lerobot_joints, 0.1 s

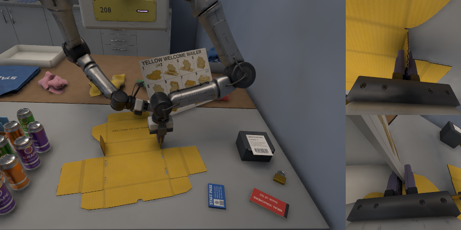R joints -36 6 -37 96 71 -46 38, 31 104 61, -3 95 -31, 84 19 51, 10. L joints 24 35 -87 112 28 -79 88, 230 115 45, -3 0 -100, -11 99 0, 2. Torso joints 543. Base. Camera 907 42 664, -80 14 -59, 14 99 6
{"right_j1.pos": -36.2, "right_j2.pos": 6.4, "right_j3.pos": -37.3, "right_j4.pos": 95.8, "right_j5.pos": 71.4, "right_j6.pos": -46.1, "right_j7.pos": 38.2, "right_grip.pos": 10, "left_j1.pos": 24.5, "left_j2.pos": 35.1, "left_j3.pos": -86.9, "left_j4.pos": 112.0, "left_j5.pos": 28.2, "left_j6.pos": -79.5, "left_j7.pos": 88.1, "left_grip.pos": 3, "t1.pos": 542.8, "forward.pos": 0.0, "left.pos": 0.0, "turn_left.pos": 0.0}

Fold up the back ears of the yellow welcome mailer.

{"right_j1.pos": -31.4, "right_j2.pos": 7.5, "right_j3.pos": -40.6, "right_j4.pos": 94.7, "right_j5.pos": 69.1, "right_j6.pos": -52.8, "right_j7.pos": 42.0, "right_grip.pos": 23, "left_j1.pos": 24.0, "left_j2.pos": 35.3, "left_j3.pos": -87.4, "left_j4.pos": 112.3, "left_j5.pos": 25.8, "left_j6.pos": -79.2, "left_j7.pos": 88.4, "left_grip.pos": 0, "t1.pos": 542.3, "forward.pos": -0.1, "left.pos": 0.0, "turn_left.pos": 0.0}
